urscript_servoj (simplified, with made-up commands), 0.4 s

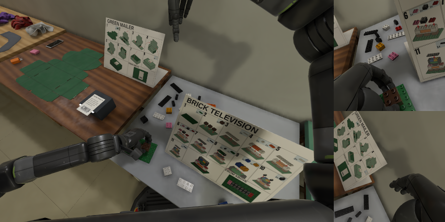R joints 110 22 -79 83 -108 91 -121, 559 -62 436, 0 0 -100, 100 0 0, 96, tips 15 -12 123, 21 106 124, 4 106 125, -13 107 122, -28 104 102. L joints 38 51 -73 133 24 -59 63, 309 72 68, -11 -24 -97, -91 42 0, 26, tips 15 -27 124, 23 -68 125, 6 -68 125, -10 -42 56, -22 -42 51. Torso joints 294. Base. Camera 85 -4 635, 58 -4 -81, -7 -100 0
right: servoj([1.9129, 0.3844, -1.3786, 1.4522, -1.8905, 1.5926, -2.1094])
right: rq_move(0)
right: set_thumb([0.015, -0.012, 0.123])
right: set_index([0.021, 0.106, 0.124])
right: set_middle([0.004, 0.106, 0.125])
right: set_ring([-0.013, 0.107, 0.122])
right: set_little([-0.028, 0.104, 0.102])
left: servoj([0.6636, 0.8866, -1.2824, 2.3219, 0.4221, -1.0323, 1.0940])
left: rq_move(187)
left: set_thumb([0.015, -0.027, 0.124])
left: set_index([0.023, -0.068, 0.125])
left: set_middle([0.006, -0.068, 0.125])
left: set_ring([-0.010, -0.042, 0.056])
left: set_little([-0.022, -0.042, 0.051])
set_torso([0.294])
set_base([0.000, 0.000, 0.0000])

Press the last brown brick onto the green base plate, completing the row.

left: servoj([0.6528, 0.8901, -1.2885, 2.3062, 0.4151, -1.0060, 1.0825])
left: rq_move(227)
left: set_thumb([0.018, -0.056, 0.113])
left: set_index([0.022, -0.053, 0.120])
left: set_middle([0.005, -0.052, 0.119])
left: set_ring([-0.011, -0.043, 0.056])
